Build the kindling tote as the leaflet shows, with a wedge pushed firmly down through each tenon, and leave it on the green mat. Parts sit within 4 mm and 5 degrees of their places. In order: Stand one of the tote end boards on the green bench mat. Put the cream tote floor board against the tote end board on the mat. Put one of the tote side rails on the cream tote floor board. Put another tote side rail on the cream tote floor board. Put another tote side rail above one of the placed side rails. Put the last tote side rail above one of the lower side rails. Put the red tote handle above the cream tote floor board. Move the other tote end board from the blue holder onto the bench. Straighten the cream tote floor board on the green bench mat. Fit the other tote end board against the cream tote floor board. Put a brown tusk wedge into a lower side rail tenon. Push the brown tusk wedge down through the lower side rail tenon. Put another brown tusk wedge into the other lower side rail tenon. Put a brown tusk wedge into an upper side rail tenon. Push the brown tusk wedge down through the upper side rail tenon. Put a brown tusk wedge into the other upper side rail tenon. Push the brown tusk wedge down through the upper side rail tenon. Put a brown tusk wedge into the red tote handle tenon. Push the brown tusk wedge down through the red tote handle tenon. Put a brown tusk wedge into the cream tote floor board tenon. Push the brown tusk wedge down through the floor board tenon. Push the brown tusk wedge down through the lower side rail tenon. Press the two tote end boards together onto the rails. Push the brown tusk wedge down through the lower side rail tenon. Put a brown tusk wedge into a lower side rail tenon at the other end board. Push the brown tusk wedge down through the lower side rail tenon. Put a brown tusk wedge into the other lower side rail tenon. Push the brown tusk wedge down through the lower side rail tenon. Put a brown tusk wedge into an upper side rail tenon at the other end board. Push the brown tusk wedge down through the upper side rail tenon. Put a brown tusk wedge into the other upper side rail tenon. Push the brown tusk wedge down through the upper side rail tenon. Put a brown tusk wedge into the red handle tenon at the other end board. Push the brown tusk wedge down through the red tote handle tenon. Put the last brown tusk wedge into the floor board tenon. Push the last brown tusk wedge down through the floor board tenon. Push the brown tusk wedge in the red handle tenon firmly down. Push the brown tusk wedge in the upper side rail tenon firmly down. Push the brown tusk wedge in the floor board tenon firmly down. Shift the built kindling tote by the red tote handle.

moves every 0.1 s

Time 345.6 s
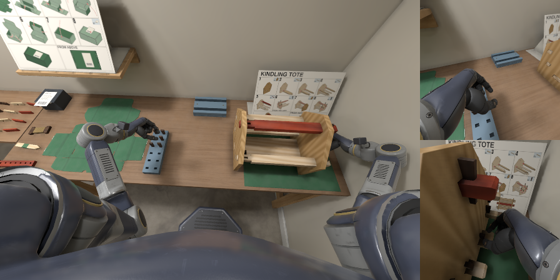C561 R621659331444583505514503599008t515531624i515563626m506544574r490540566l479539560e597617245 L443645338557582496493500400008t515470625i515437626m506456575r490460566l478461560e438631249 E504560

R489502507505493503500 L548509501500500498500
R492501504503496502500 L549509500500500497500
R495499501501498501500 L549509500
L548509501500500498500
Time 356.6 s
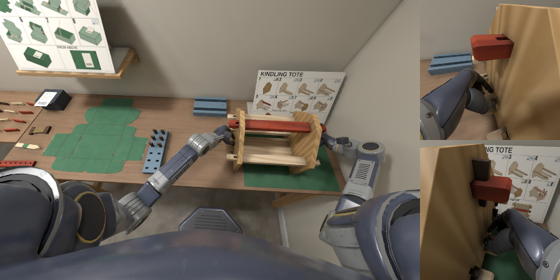C561 R606659334443582505509500600005t514533624i515563625m506543572r490541564l478539558e589622244 L527661340564576496494500400005t514468624i516439625m507456573r490459565l479461559e438630258 E504560

Rm500500497
Rt501502500i501495499m500500497l501501498
Rt501498500i501497499m500500497r499500497l500500498
Ri500498499m500501498r499501498
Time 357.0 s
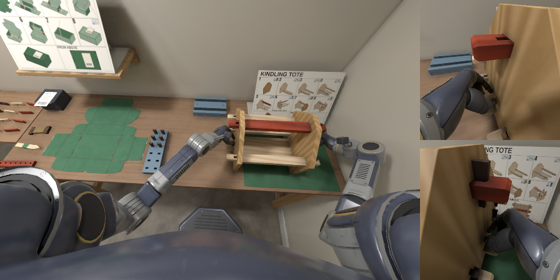C561 R606659334443582505509500600001t515537623i515561625m506543568r490541560l479540555e589622244 L527661340564576496494500400005t514468624i516439625m507456573r490459565l479461559e438630258 E504560

Rt500496501i500499500m500501500r500501499
Ri500499500m500500502r500500501l500500501
Rt500497501r500500502l500500502
R494500499t501498501i500499500m500500502 L501499497
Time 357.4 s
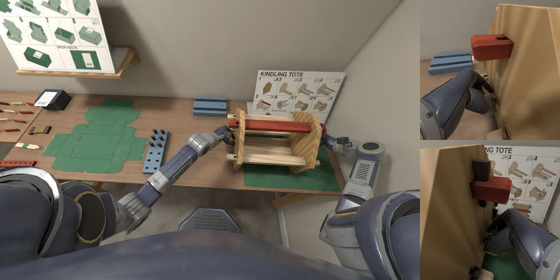C561 R606659334443582505509500600004t514534624i515562625m506544569r490541561l478540556e589622244 L527661340564576496494500400005t514468624i516439625m507456573r490459565l479461559e438630258 E504560

R496500499i500499500m500500502r500500502l500500502 L498499497
R500499500t501498501i500501500m500499503r500499503l501499503 L491498498
R505499500501500500500i500501500m500499504r500498503 L481498499
R510496501504501500500m500500502r500499503l501499502 L471497500t500501500i500499500m500500501r500500501
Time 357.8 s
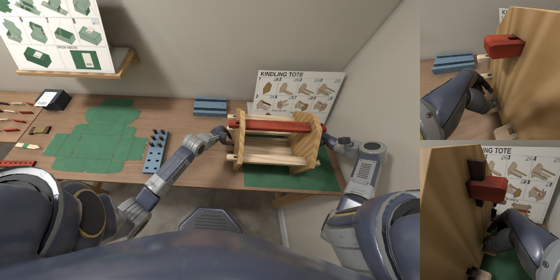C561 R607659334442581506508499600006t515532625i515563625m506543572r490540564l479539558e590621244 L523660340565576496493500400007t515469624i516438625m507456573r490459565l479461559e439631254 E504560

R511491504507500501500m500501502r500500502l500500501 L464494500
R510488509509499501500i500499500 L458493500
R507487512511499502500e509494506 L452493500500500501500
R504486515512499502500 L449492500
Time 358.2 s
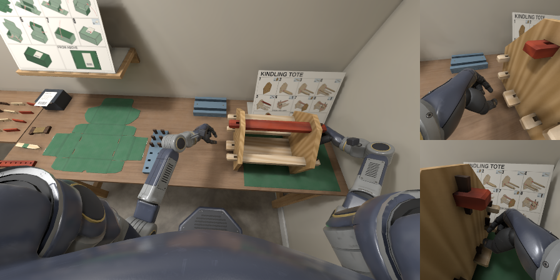C561 R612654340440578517508484598006t515531625i515562626m506544574r490540566l479539559e593619247 L502657340565576497494501400008t515470624i516437625m507456574r490459566l479461559e445631242 E504560

R501486516511498500500 L448492500500500501500
R496487516511499498500 L447492501
R491490514510501498500 L447492501500500501500
R488494510507501498500 L447491500500500502500
